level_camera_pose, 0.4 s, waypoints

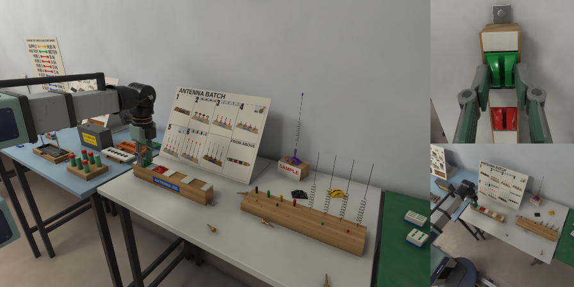R -254 404 777, -8 100 0, 56 4 83, 27. Base. Camera 476, -1 41 91, 100 2 0
R437601444492600500556504583027 B500500500

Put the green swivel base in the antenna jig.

R436602444500600500556500583018
